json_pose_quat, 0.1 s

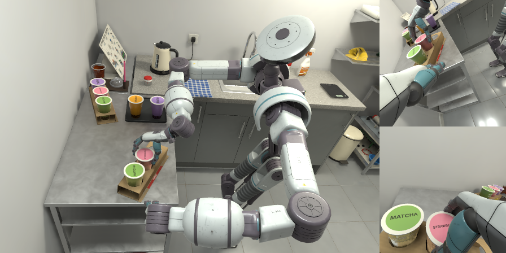R 624 250 1022, 22 26 -94, 92 -38 10, 79, tips 21 8 154, 29 109 154, 6 106 154. L 519 608 991, -4 13 -99, -33 94 14, 35, tips 73 -128 92, 37 -177 120, 6 -190 126. Base. Camera 502 1147 1978, -6 -77 -63, -99 -4 14
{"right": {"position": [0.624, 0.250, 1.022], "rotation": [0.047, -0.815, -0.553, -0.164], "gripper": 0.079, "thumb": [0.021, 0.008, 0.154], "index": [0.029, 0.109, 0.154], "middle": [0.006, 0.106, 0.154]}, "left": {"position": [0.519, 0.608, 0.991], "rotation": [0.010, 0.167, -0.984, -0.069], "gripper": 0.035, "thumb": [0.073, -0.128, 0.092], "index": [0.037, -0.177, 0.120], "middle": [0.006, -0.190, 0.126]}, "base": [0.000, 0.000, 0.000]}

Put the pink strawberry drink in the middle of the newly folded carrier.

{"right": {"position": [0.624, 0.250, 1.014], "gripper": 0.065, "thumb": [0.021, 0.010, 0.154], "index": [0.029, 0.108, 0.154]}, "left": {"position": [0.519, 0.608, 0.990], "gripper": 0.036, "thumb": [0.072, -0.128, 0.092], "index": [0.037, -0.177, 0.119], "middle": [0.006, -0.190, 0.125]}}
